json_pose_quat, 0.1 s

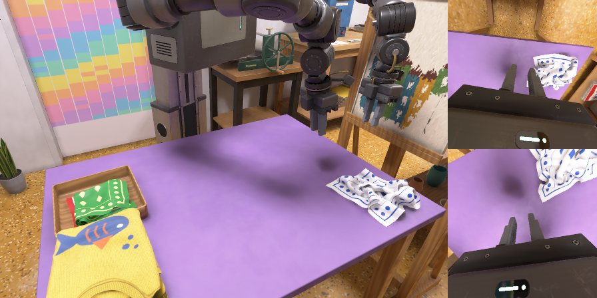R 481 19 956, 13 14 -98, 86 -51 4, 25. L 579 180 956, 1 -8 -100, 87 -49 5, 25. Base. Camera 751 -720 1335, -56 65 -52, 76 65 0
{"right": {"position": [0.481, 0.019, 0.956], "rotation": [0.028, -0.863, -0.496, -0.089], "gripper": 0.025}, "left": {"position": [0.579, 0.180, 0.956], "rotation": [0.037, 0.864, 0.502, -0.016], "gripper": 0.025}, "base": [0.000, 0.000, 0.000]}

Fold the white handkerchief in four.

{"right": {"position": [0.503, 0.006, 0.938], "rotation": [0.041, -0.841, -0.532, -0.090], "gripper": 0.026}, "left": {"position": [0.593, 0.163, 0.940], "rotation": [0.029, 0.839, 0.543, -0.012]}}
